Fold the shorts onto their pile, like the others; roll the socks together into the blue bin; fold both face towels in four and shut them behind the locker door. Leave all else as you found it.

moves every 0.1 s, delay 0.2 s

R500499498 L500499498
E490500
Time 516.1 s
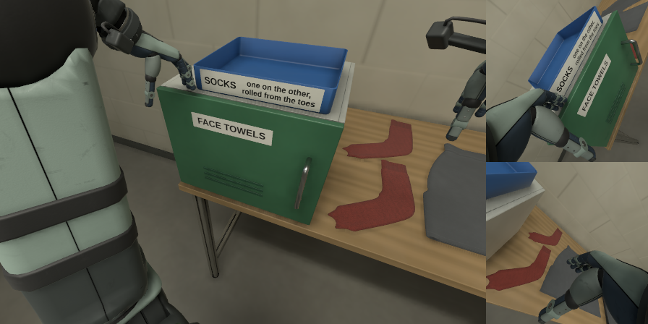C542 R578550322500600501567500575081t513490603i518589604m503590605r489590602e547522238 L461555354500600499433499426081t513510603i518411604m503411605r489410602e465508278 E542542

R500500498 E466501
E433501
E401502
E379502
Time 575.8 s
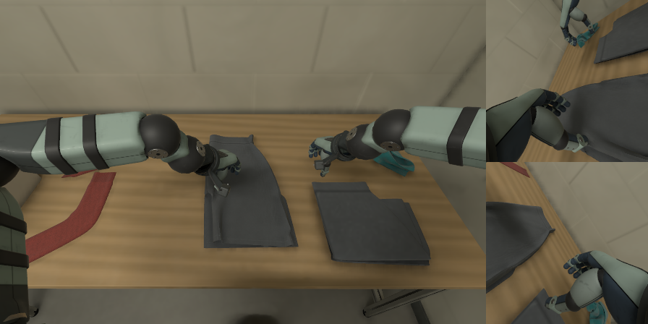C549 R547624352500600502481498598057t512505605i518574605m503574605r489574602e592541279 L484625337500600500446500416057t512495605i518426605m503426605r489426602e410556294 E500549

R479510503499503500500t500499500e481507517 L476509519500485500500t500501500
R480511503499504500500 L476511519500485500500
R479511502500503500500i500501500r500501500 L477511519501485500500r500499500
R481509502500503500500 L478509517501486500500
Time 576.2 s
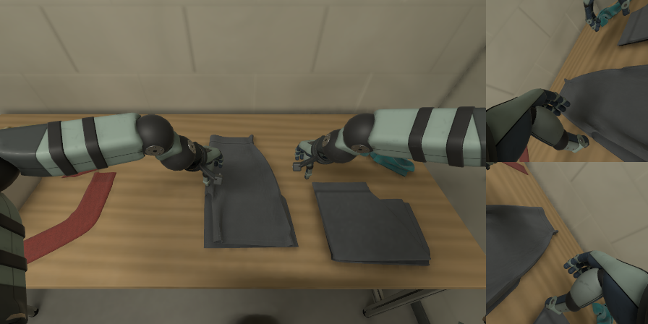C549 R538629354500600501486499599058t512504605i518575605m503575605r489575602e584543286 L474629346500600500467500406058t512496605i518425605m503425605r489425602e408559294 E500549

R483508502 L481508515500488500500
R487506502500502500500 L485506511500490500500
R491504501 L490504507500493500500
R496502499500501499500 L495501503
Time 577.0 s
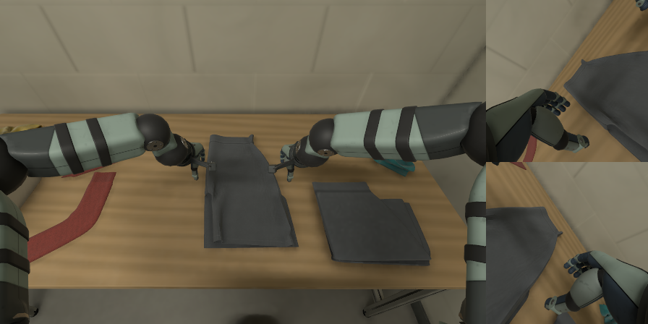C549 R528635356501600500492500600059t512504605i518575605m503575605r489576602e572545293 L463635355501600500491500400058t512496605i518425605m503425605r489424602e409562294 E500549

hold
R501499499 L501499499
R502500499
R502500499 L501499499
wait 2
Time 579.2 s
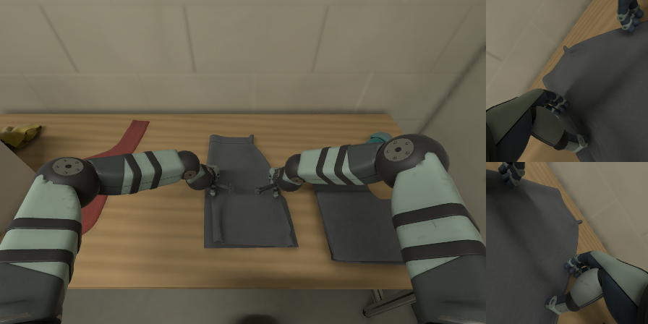C549 R522668362500600500495500600059t512504605i518575605m503575605r489576602e561570303 L472668362500600500495500400058t512496605i518425605m503425605r489424602e423581302 E500549

R500505499 L500506498t500501500
Rt500499500m500501500 L500504499
R501504499 L500502500
Rt501500500i499500500
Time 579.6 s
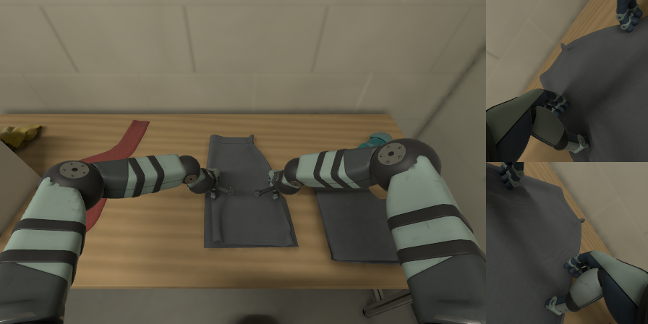C549 R522671362500600501495499600059t512503605i518575605m503575605r489576602e560573304 L472672362500600500495500400060t513497605i518425605m503425605r489424602e424584302 E500549

hold
Lt500499500
Rm501502501 Lm500499500
Ri500501500
L500500500t499499500
Rm500503501
L500501500
Ri499501500
Rt501501500 L500502500m501499500
Rt502501499m500504500 Li500499500
Lt498499500
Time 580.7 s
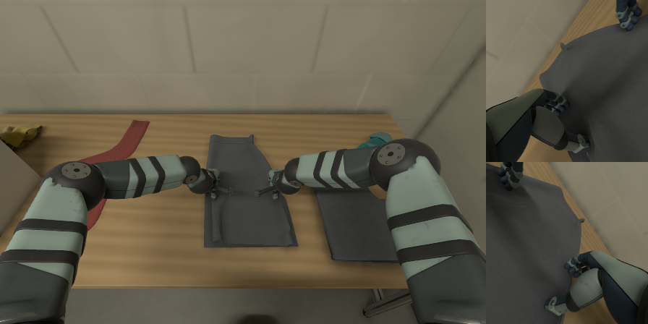C549 R522671363500600501495499600060t512503605i518575605m503575605r489576602e560573304 L472672362500600500495500400059t513497605i518425605m503425605r489424602e424584303 E500549

Lm500499500
Rt501501500
Rm501503501
Rt501501501
L500502499
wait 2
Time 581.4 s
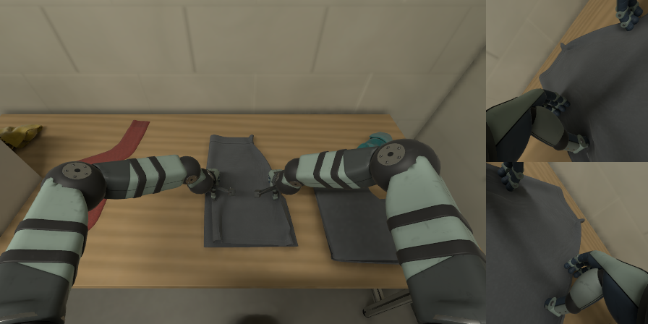C549 R522671363500600501495499600060t513503604i517576605m504575605r489576602e560573304 L472672362500600500495500400060t513497605i518425605m504425605r489424602e424584303 E500549

hold
Rt500501500m500504500 L500503500
Li500499499
hold
Ri500499500
Rt500502501i501500500m500503501 Li500501500r500501500
Rt500502500m500501500r500497500 Lt500498500i500503501m500500501r500503500
Rt500513500i500494500m500497500r500495500 Lt501488500i500508501m500503500r500507500
Rt501525497i499487500m500493499 Lt501479499i500513500m500506500
Rt502537493i499480499m500489499r500497500 Lt501474497i500515499m500508499r500505500
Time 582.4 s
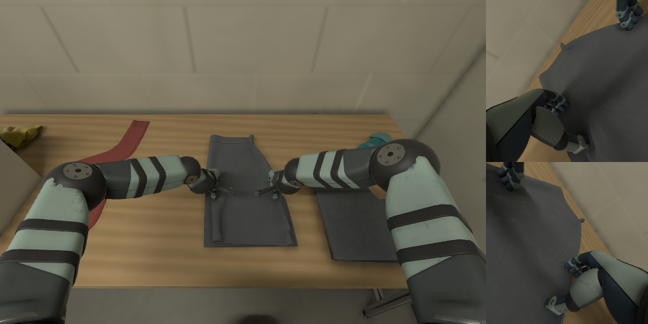C549 R522671363500600501495499600060t513503605i518576605m503576605r489576602e560573304 L472672363500600500495500400060t512497604i518425605m503425605r489425602e424584303 E500549

Rt503536490i499478497m500487499r500495500 Lt502470493i499518497m500511499r500506500
Rt502520494i500483497m500488499r500492500 Lt501482496m500511499r500508500
Rt500502500i500489498m500491500r500490500 Lt500494499i500508499m500509500r500510500
Rt499494503i500495499r500489500 L499501497t499504502r500510500
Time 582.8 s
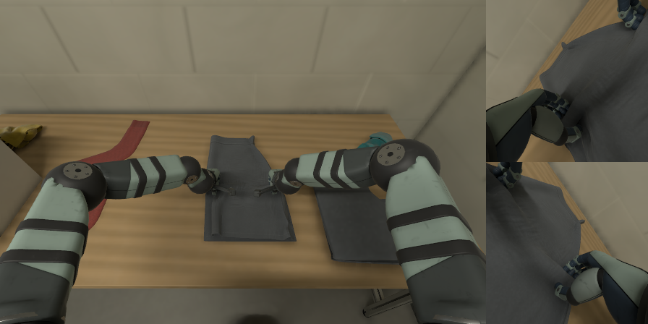C549 R522671363500600501495499600017t514534600i517562605m503565604r489570602e560573304 L472672363500600500495500400026t514475603i518439605m503433604r489432602e424584303 E500549

Rt499492503i500497500r500490500 Lt499505502i500503501r500509500
Rt499493503r500493500 Lt499505501m500503500
Rt499493503i500500501m500500501r500498500 Lt499505501i500500501m500501500r500502500
Rt499488503i500506501m500505501r500506500 Lt499510502i500494501m500496501r500494501
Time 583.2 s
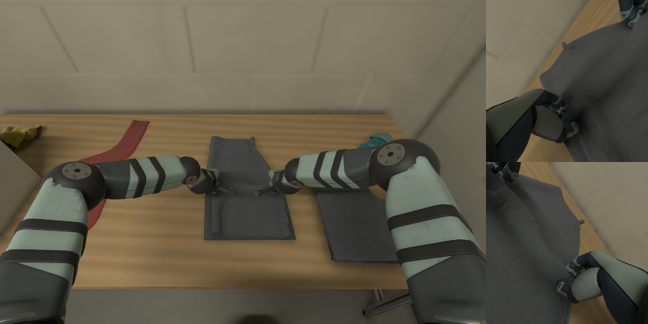C549 R522671363500600501495499600011t514534601i517556604m503559604r489558602e560573303 L472672362500600500495500400016t514471602i517445604m504441604r489443602e424584302 E500549

Rt499482502i501511501m500510501r500513500 Lt499515502i500488500m500491501r500489500
Rt499481502i501512501m500510501r500513500 Lt499515501i500487500m500490501r500489500
Rt499482500i501512500m500509500 Lt499514500i500488499m500491500r500490499
Rt499485500i500509500m500507500 Lt499511500i500491500m500493500
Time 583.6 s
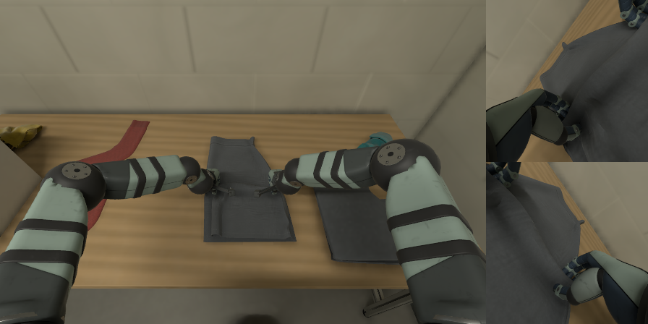C549 R522671363500600501495499600024t513524604i517560605m503562605r489561602e560573304 L472672362500600500495500400027t513480604i517441605m503438605r489441603e424584302 E500549

Rt499487500i500508500m500506500 Lt499508500i501493500
Rt499491500i500504500m500502500r500499500 Lt499503500i501496500r500501500
Rt500500501i500501500r500498500 Lt500498500i500501500m500499500
Rt501515499i500493500m500496500r500495500 Lt501483498i500510500m500504500r500504500
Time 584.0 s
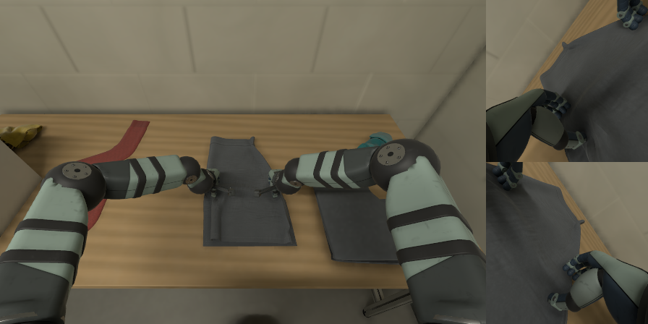C549 R522671363500600501495499600047t513510604i518569605m503570605r489569602e560573304 L471672362500600500495500400050t513491604i517429605m503430605r489431602e424584302 E500549

Rt502529494i500485498m500492499 Lt502469493i499518498m500508499
Rt504541487i499478496m500488498 Lt503460486i499523496m500512498
Rt504535486i499479495m500488498r500496500 Lt503469487i499520495m500512497r500504500
Rt502515494i500487497m500492499r500493500 Lt501488496i500511498m500509499r500507500
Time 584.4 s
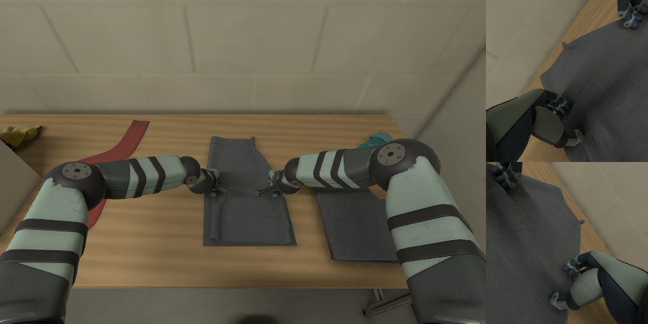C549 R522671363500600501495499600026t513524603i518562604m503565604r489565602e560573304 L471672362500600500495500400024t514473602i517439604m504435604r489435602e424584303 E500549

Rt499499502i500492499m500496500r500491500 Lt499500502i500507499m500504500r500508500
Rt499495504i500495500m500497501r500492500 Lt499504503i500505500m500502501r500507500
Rt499493504i500497500 L500502498t499505503i500504500r500505500
Rt499490504i500500501m500501501r500501500 Lt499508503i500501500m500499501r500501500
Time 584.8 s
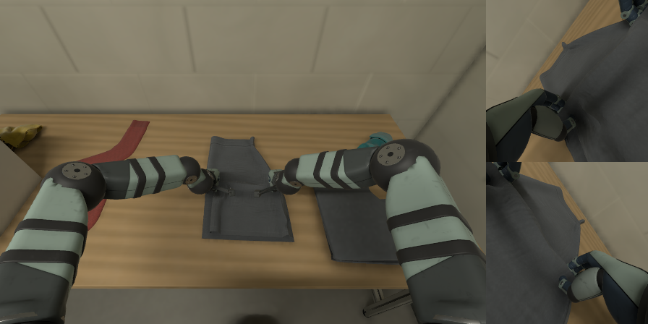C549 R522671363500600501495499600004t515540598i517555604m503558604r489558602e560573304 L472672362500600500495500400007t515462599i517443604m503442604r489440602e424584302 E500549

Rt498484504i500505501m500504501r500506500 Lt499513503i501496500m500496501r500496500
Rt499482503i500508501m500506501r500509500 Lt499516503i501493501m500494501r500493500
Rt499484502i500509501 Lt499515502
Rt499486502i501509501m500505501 Lt499513501i500494501m500495501r500496500
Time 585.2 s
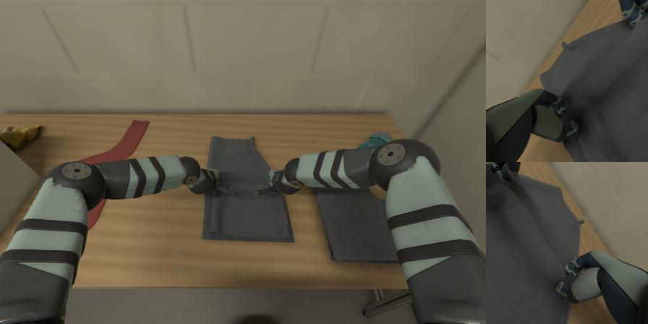C549 R522671363500600501495499600013t514530602i517554605m503558604r489556602e560573304 L472672362500600500495500400015t514470602i517443604m503442604r489443602e424584302 E500549

Rt499489501i501508501m500504501 Lt499511501
Ri501507500 Li500496500
Rt500492500i500506500 Lt499506500
Ri500506500
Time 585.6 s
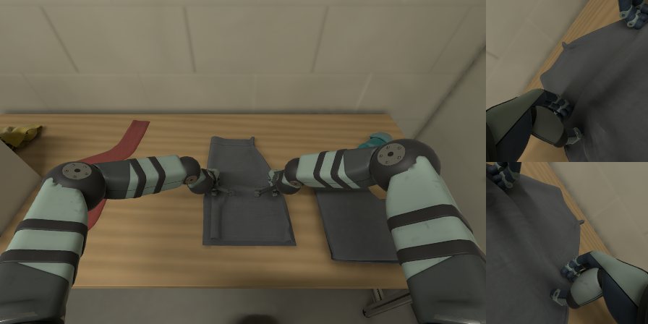C549 R522671363500600501495499600032t513517604i518561605m503562605r489563602e560573304 L472672362500600500495500400034t513484604i518438605m504437605r489437602e424584303 E500549

Rt500500501i500501500m500499500r500498500 Lt500499500i500501500m500501500r500502500
Rt501508499i500497500m500498500r500495500 Lt500491500i500504500m500502500r500504500
Rt502523494i500488498m500494498 Lt502476495i500512498m500506499r500505500
Rt504536487i499480495m500490497 Lt504464487i499520495m500510497
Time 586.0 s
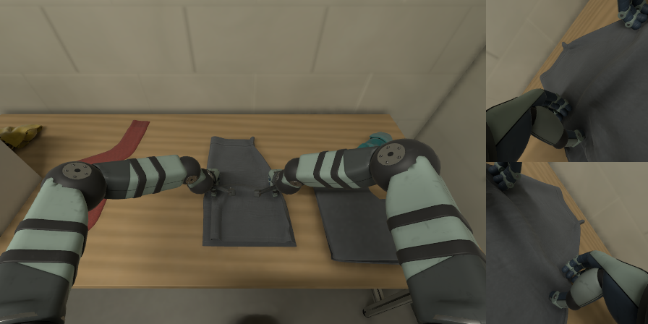C549 R522671363500600501495499600036t512515605i518564605m503562605r489562602e560573304 L472672363500600500495500400037t513486604i518437605m504437605r489438602e424584303 E500549

Rt504534485i499479494m500489497r500497500 Lt504465484i499521493m500512496r500505500
Rt503522490i499484495m500491498r500495500 Lt502479490i500515495m500510498r500506500
Rt501510497i500489498m500494500r500494500 Lt501491497i500511498m500506500
Rt500503500i500493499m500497500r500495500 Lt500497500i500507499m500504500r500504500
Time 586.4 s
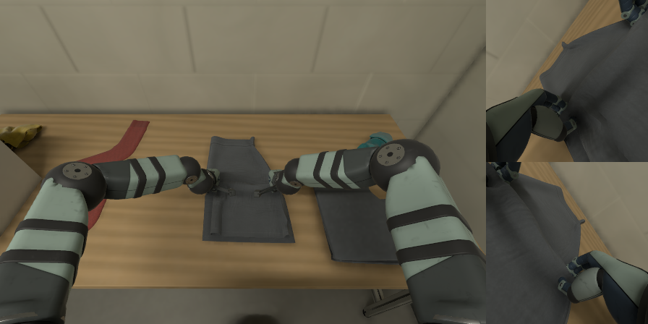C549 R522671363500600501495499600002t514539598i517553603m503554603r489558602e560573304 L472672362500600500495500400006t515464599i517446604m503445603r489443602e424584302 E500549

Rt500500501i500494499m500497500r500495500 Lt499499501r500504500
Rt499498502i500496499m500497500r500496500 Lt499500501i500505499m500503500r500504500
Rt499497502 Lt499500500
Rt498489504i501502501m500502501r500502499 Lt498507502i501499500m500498501r500499500
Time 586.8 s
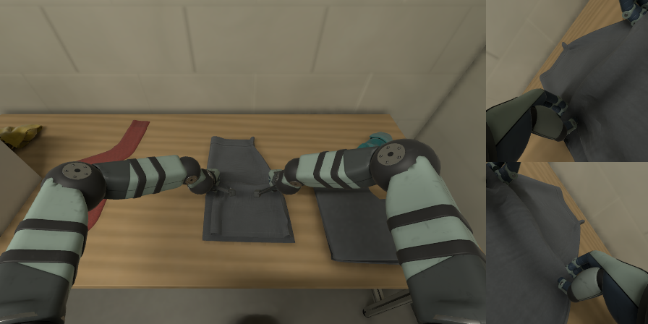C549 R522671363500600501495499600002t514538600i517552604m503553604r489551603e560573304 L472672362500600500495500400007t514467602i517447605m503447604r489448602e424584302 E500549

Rt499491503i501503501m500502501r500501499 Li500498501m500499501
Rt500503500i500498500m500499500r500499500 Lt500495499i500504499m500502500r500502500
Rt501515495i500492498m500496499 Lt501482493i500510497m500505498
Rt502519492i500489496m500494498 Lt503474488i499515494m500508497
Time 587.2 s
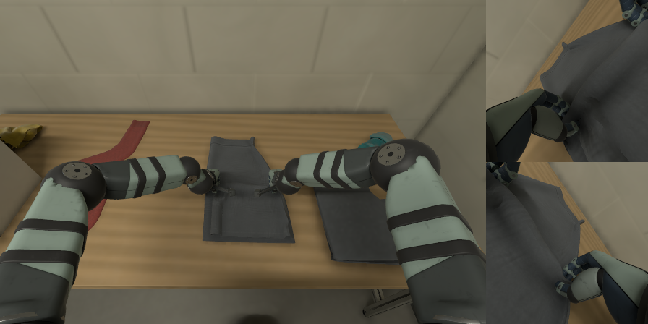C549 R522671363500600501495499600009t514531603i517552604m503553605r489551602e560573304 L472672362500600500495500400012t513471603i517447605m503447605r489448603e424584302 E500549

Rt503527485i499483493m501491496r501498500 Lt504471484i499518492m501510496
Ri499483493 Lt504472484i499519492
Rt504527483i499482492m501491496 Lm501510496r500502499
Rt504527483r500498499 Lt504472484i501520492r500503499
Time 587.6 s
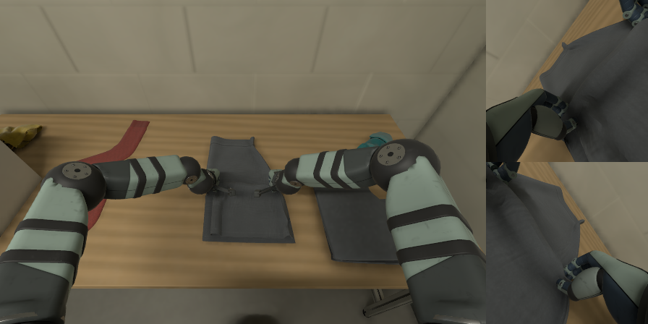C549 R522671363500600501495499600002t514536602i516551604m503551604r489549603e560573304 L472672362500600500495500400004t514465602i516448604m504448605r489450603e424584302 E500549

Rt504527483i502481492m500490496 Lt504472483i501521491m500511495
R501503498
Rr500498500 Lr501503500
Rt504527483 Lt501471482
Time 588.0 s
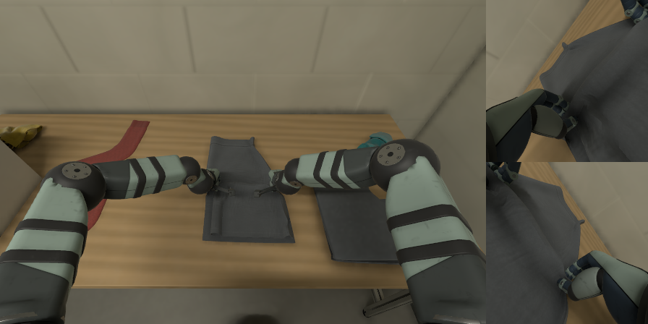C549 R522671363500600501495499600001t513537602i513551604m503550604r490549602e560573304 L472672363500600501495501400003t516465602i520448605m504449605r489451602e424584302 E500549

hold
hold
Lm500511495
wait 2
R501500498 L500499498e499505499
R501496498 L500495498e497502499
R501491498m501490496 L500490498e498496500
R500485498t504527483 L500485498i495521491r500502499
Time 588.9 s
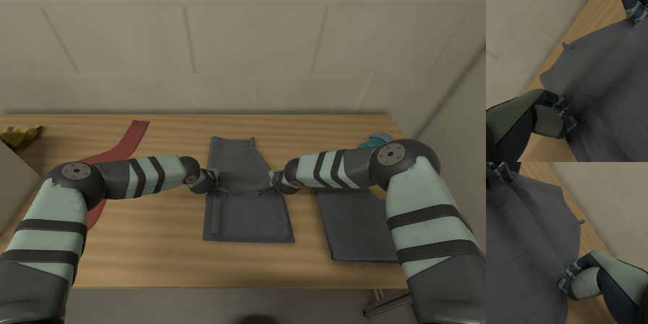C549 R522671363500600501494499600001t513537602i513551604m503550604r489548603e560573304 L471672362500600500495500400003t517465602i521449605m504450604r490452603e423585302 E500549

R500481498i503480492 L501481498
R500479499t504528483r500498499 L500479498
R500480499 L500478498t502470482i496522490m500510496r500502500
R500480499m500489495 L500479499
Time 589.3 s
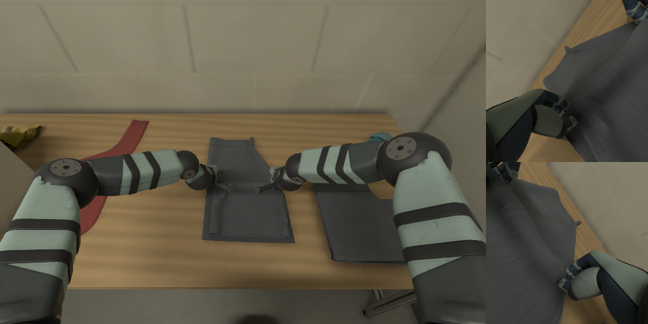C549 R522665362500600501495500600001t514537602i515551604m504550604r489548603e561568302 L471666362500600500495500400003t516465602i520448605m504450604r490453603e422581301 E500549

R500480499t501528482r500498500 L500479499m500511496
R500480499i496479490 L500479499m501511495r500502499
R500479499m500489495r500498500 L500478499t502470481i497523489
R500480499 L500479499i497524489
